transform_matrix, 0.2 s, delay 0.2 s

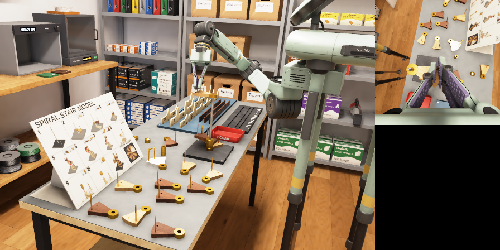R 563 107 302, -15 47 -87, 96 28 -1, 3. Base. Camera -26 1309 604, 44 -83 -34, -88 -48 4
matrix: -0.233 0.961 -0.149 0.563 0.837 0.276 0.473 0.107 0.495 -0.015 -0.869 0.302; gripper: 0.003
base: 0.000 0.000 0.000

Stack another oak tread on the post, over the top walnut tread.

matrix: -0.232 0.961 -0.151 0.563 0.837 0.277 0.473 0.106 0.496 -0.017 -0.868 0.230; gripper: 0.000
